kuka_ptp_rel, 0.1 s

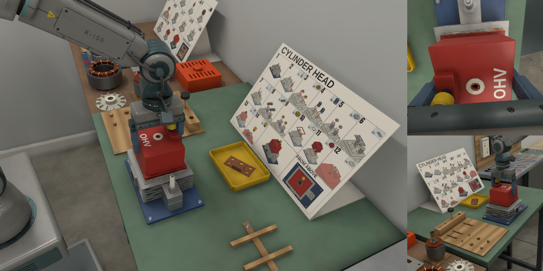R joints -4 9 -21 116 5 57 82, 444 -99 933, -2 2 -100, -98 19 2, 97. Torso joints 401. Base. Camera 188 -606 1454, 46 59 -66, 81 -58 5

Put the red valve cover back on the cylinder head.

PTP_REL {A1 -0.11, A2 -0.14, A3 0.07, A4 0.29, A5 -0.34, A6 -0.51, A7 0.02}
GRIP(84.0)
